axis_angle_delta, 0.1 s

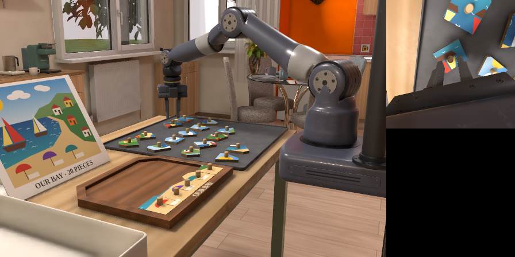R 676 -182 49, -1 0 -100, -82 -58 0, 30. Base. Camera -79 1138 376, 44 -87 -24, -89 -45 0

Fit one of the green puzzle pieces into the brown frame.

position: 0.0 0.1 -0.5
base: 0.0 0.0 0.0
